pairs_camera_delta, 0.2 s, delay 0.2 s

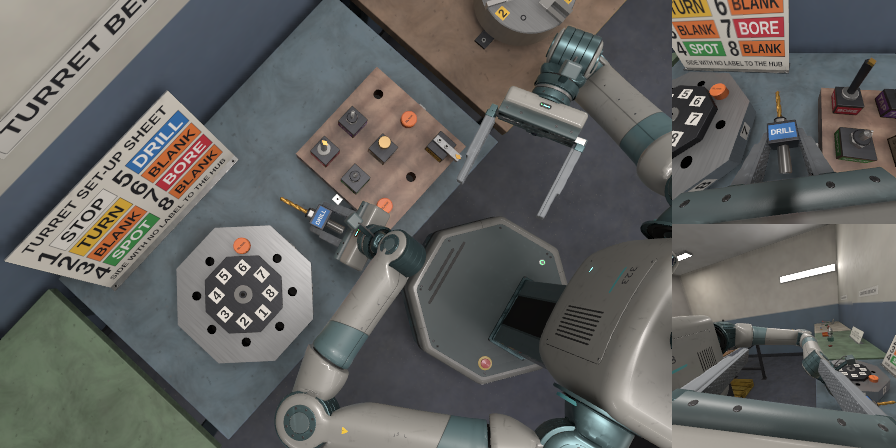R 273 -51 855, -46 89 1, -84 -44 32, 128. L -29 -11 1147, -57 -25 78, 46 -88 6, 48. Camera 1221, 1 -6 -100

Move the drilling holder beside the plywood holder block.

R: position x=+0 y=+0 z=+0 rotation rx=+0.1 ry=+0.0 rz=+0.0 | L: position x=+53 y=+61 z=+32 rotation rx=+0.0 ry=-0.8 rz=-4.2 grip=-10
